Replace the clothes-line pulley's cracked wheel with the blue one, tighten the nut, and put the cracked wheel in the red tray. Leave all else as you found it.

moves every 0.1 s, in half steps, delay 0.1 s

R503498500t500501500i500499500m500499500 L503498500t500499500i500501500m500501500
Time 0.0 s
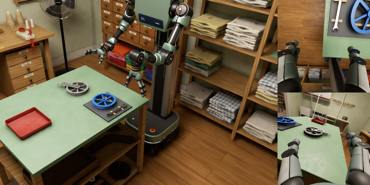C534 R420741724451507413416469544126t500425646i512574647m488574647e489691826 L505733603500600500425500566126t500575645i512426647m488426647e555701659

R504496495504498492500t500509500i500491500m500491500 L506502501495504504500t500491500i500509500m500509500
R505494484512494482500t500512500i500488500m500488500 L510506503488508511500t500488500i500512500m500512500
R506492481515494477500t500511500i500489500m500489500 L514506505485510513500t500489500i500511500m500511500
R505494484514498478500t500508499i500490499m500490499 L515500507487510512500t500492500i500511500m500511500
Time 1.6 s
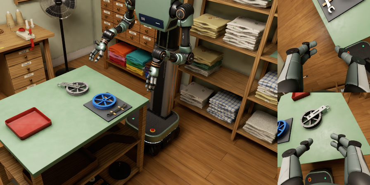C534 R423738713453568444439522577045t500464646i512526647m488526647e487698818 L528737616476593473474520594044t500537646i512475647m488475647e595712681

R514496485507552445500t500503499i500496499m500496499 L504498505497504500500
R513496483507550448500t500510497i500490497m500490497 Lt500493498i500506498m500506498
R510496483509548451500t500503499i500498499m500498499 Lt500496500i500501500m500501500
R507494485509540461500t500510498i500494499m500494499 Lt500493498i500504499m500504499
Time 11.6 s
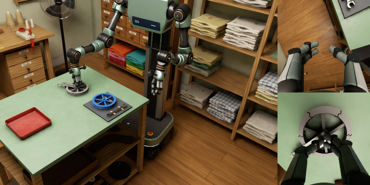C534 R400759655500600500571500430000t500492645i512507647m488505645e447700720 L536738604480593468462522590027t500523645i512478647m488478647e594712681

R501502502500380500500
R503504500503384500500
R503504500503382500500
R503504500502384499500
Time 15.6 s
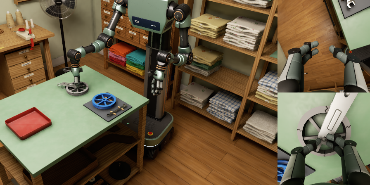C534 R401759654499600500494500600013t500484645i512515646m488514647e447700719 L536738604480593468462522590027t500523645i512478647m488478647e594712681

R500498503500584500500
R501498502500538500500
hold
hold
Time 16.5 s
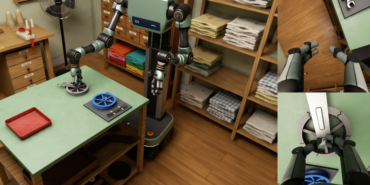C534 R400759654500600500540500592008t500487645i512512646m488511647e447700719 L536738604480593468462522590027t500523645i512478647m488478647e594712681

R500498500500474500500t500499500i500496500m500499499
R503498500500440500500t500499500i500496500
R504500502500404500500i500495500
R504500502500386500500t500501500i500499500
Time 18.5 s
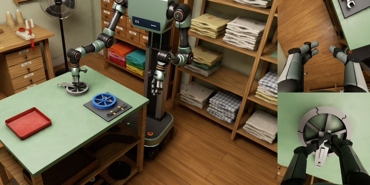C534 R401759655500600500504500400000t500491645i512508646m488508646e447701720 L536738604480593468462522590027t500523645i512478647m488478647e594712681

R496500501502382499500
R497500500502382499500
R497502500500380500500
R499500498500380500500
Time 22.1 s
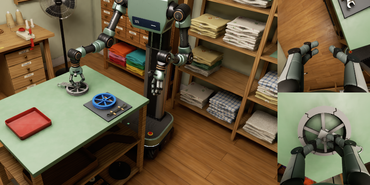C534 R401758655499600500400499492013t500484645i512515646m488515646e448700720 L536738604480593468462523590027t500523645i512478647m488478647e594712681

R499498498498618501500
R500498500498618501500
R500500500500618500500
R498500501500620500500
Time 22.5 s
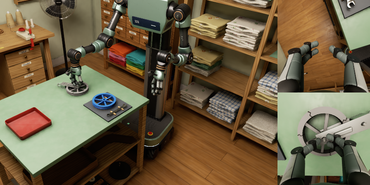C534 R401758654500600500428500569013t500484645i512515646m488515646e447700719 L536738604480593468462522590027t500523645i512478647m488478647e594712681

R498500501498618501500
R500500503498620501500
R500498503500618500500
R501498502500584500500
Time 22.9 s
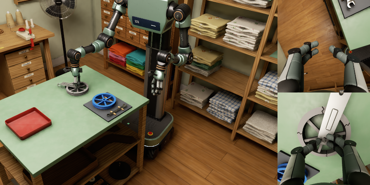C534 R400759654499600500505500600013t500484645i512515646m488515646e447700719 L536738604480593468462522590027t500523645i512478647m488478647e594712681

R500498500500538500500
hold
hold
Rt500501500i500499500m500499500
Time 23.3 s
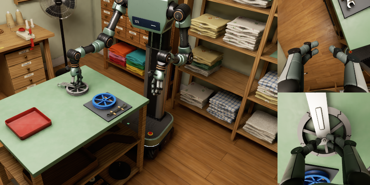C534 R400759654500600500541500591013t500484645i512515646m488515646e447700719 L536738604480593468462523590027t500523645i512478647m488478647e594712681

R500498500500498500500t500504500i500496500m500496500
R500498500500496500500t500504500
R502498499500494500500t500504500i500496500m500496500
R502498499500486500500t500504500i500496500m500496500
R501498502500474500500t500499500i500498500m500501500
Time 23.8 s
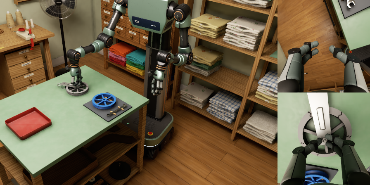C534 R400759654500600501539500592007t500488645i512511646m488512646e447699718 L536738604480593468462523590027t500523645i512478647m488478647e594712681

R503498500500440500500t500502499i500498499m500498499
R504500502500404500500t500505498i500497498m500496498
R504500502500386500500t500505498m500497499
R505500504500380500500i500497499m500497499
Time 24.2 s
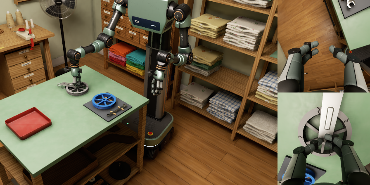C534 R400759654500600501500499600003t500489645i512509646m488511646e447699718 L536738604480593468462523590027t500523645i512478647m488478647e594712681

R505500504500382500500i500498500
R504500505500382500500t500503499
R502500506500382500500
R502500506502382499500i500497499
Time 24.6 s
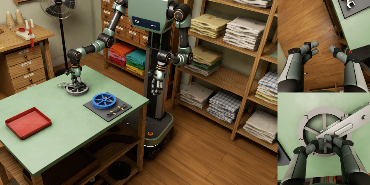C534 R401759654499600500424499565002t500490645i512509646m488510646e448700719 L536738604480593468462522590027t500523645i512478647m488478647e594712681

R502500506502382499500t500504499
R501500504500382500500
R499500506500382500500
R499500506500380500500
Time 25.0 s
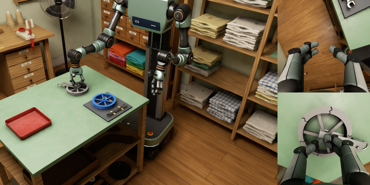C534 R401759654500600500401500488001t500490645i512508646m488509646e448700719 L536738604480593468462522590027t500523645i512478647m488478647e594712681

R498500504500382500500
R496500505500382500500
R495500504500382500500
R497500502500382500500
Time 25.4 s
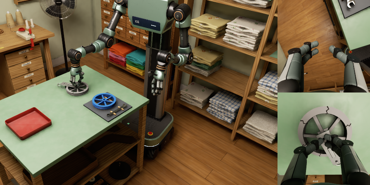C534 R401759655500600500444500417001t500491645i512508646m488509646e448701720 L536738604480593468462522590027t500523645i512478647m488478647e594712681

R496500501500382500500
R496500501500382500500
R497500500501382502500
R497500500501382502500
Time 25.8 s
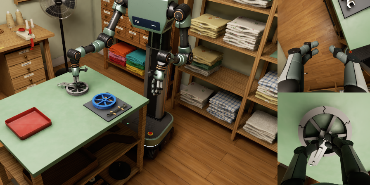C534 R400759655500600500526500403001t500491645i512508646m488509646e447700720 L536738604480593468462523590027t500523645i512478647m488478647e594712681

R497500500500380500500
R498500497500380500500
R499500498500382500500
R500500497500382500500
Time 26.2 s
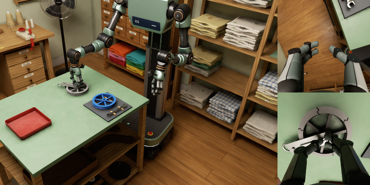C534 R400759655500600500589500455001t500491645i512509646m488510646e447700720 L536738604480593468462522590027t500523645i512478647m488478647e594712681

R500500497500380500500
R502500496500380500500
R503500498500382500500
R502500499500414500500
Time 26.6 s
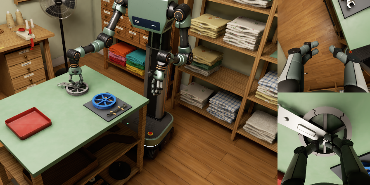C534 R400759654500600500593500536001t500491645i512508646m488510646e446700719 L536738604480593468462522590027t500523645i512478647m488478647e594712681

R503500500500458500500
hold
hold
R501498502500504500500
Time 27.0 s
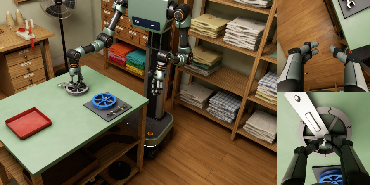C534 R400759654500600500572500570001t500491645i512508646m488510646e446699719 L536738604480593468462522590027t500523645i512478647m488478647e594712681

R502498503500508500500t500501500i500499500m500499500
R502498503500516500500t500499500i500501500m500501500
R502496503500528500500t500498500i500502500m500502500
R502496503500562500500t500497500i500504500m500503500
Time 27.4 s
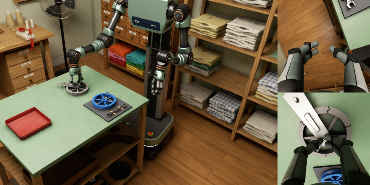C534 R400759654500600500576500566002t500490645i512508646m488510646e447700719 L536738604480593468462522590027t500523645i512478647m488478647e594712681

R502496503500598500500m500503500
R500496503500616500500m500501500
R500498503498620501500t500499499
R500498503498622501500i500501500
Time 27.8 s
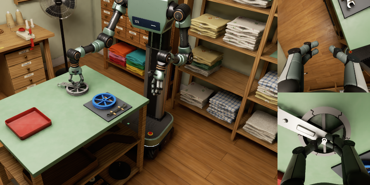C534 R400758655500600500599500513008t500487646i512512646m488513646e447700719 L536738604480593468462523590027t500523645i512478647m488478647e594712681

R502498503500620500500t500498500i500501500m500501500
R502498503500620500500i500502501m500501501
R504498502500616500500m500502501
R504498502500618500500
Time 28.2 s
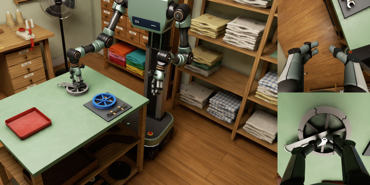C534 R400758655500600500574500433011t500485645i512513646m488513646e447700719 L536738604480593468462523590027t500523645i512478647m488478647e594712681

R502498503500620500500
R502498503498620501500
R503498500498620501500
R503498500500618500500
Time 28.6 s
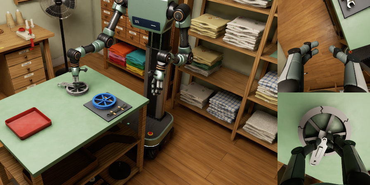C534 R400758655500600500499500400012t500485645i512514647m488514647e447700720 L536738604480593468462523590027t500523645i512478647m488478647e594712681

R503498500500618500500
R503498500498618501500
R503498500498620501500
R503498500500620500500
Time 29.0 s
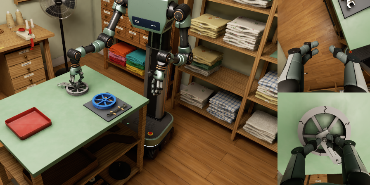C534 R401758655500600500425500434012t500485645i512514647m488514647e447700720 L536738604480593468462523590027t500523645i512478647m488478647e594712681

R502498499500618500500
R500498500498618501500
R500498500498620501500
R500498500500618500500
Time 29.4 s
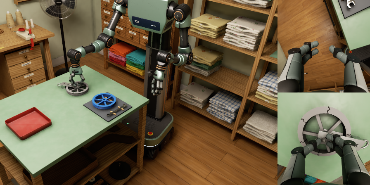C534 R401758654500600500401500513012t500485645i512514647m488514647e447700719 L536738604480593468462523590027t500523645i512478647m488478647e594712681

R500498500500618500500
R500498500498620501500
R498500501498618501500
R498500501500618500500
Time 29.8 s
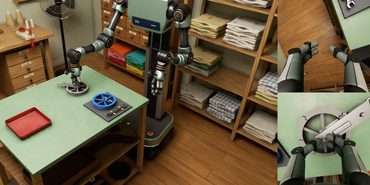C534 R401758654500600500445499583012t500485645i512514647m488514647e447700719 L536738604480593468462522590027t500523645i512478647m488478647e594712681

R498500501500618500500
R498498501498618501500
R500498503498586501500
R501498502500542500500
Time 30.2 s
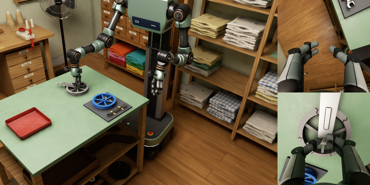C534 R400759654500600500524500597012t500485645i512514647m488514647e447700719 L536738604480593468462522590027t500523645i512478647m488478647e594712681

hold
hold
R501498502500498500500t500501500i500498500m500498500
R501498502500496500500t500504500i500494500m500495500
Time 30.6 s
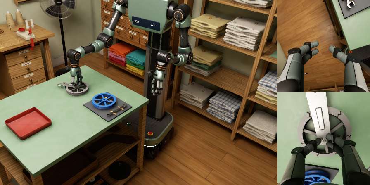C534 R400759654500600500542500591012t500485645i512514647m488514647e447700719 L536738604480593468462523590027t500523645i512478647m488478647e594712681

R500498500500496500500
R500498500500494500500t500504500i500494499m500495500
R502498499500488500500t500501500i500498499m500499499
R502498499500474500500t500503498i500496498m500496498
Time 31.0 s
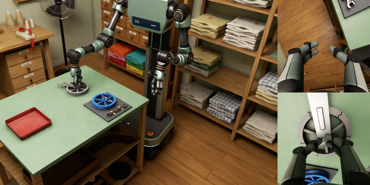C534 R400759654500600501539499592006t500488646i512510647m488511647e447699718 L536738604480593468462523590027t500523645i512478647m488478647e594712681

R503498500500438500500t500505498i500495498m500495498
R503498500500404500500t500504498i500495498m500496498
R504500502500384500500m500496499
R505500504500382500500t500504499m500496499
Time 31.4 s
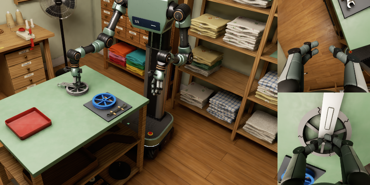C534 R400759654500600501499499600003t500489645i512508646m488510646e447699718 L536738604480593468462523590027t500523645i512478647m488478647e594712681

R505498504500382500500t500503499
R504500505500380500500
R504500505500382500500i500496499
R504500505502380499500
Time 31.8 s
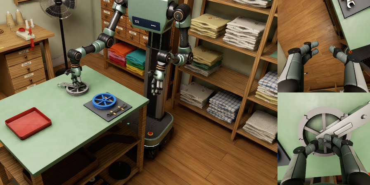C534 R401759654499600500425499566001t500490645i512508646m488509646e448700719 L536738604480593468462523590027t500523645i512478647m488478647e594712681

R502500506502380499500
R501500504502382499500
R499500506500380500500
R499498506500382500500
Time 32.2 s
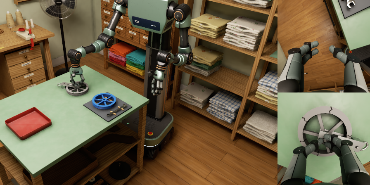C534 R401759655500600501401500487001t500490645i512508646m488509646e448700719 L536738604480593468462522590027t500523645i512478647m488478647e594712681

R499500506500382500500
R498500504500382500500
R498500504502380499500
R498500504502382499500
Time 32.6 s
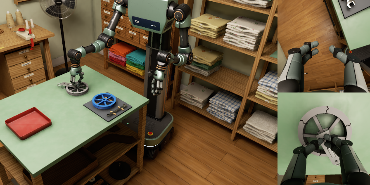C534 R401759655499600500444500417001t500490645i512508647m488508646e448701720 L536738604480593468462522590027t500523645i512478647m488478647e594712681

R497500502500382500500
R497500502500380500500
R497500502500382500500
R497500500500382500500
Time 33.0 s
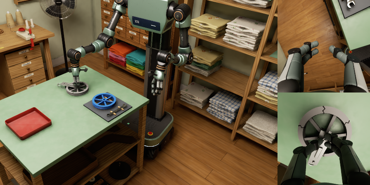C534 R400759655500600500526500403001t500490645i512508647m488509646e447700720 L536738604480593468462522590027t500523645i512478647m488478647e594712681

R497500500500384500500
R497500500500382500500
R499500498500380500500
R499500498501382502500
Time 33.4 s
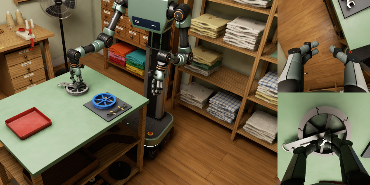C534 R400759655500600500589500455001t500490645i512508647m488509646e446700719 L536738604480593468462523590027t500523645i512478647m488478647e594712681

R500500497501380502500
R500500497500380500500
R502500499500382500500
R502500499500416500500
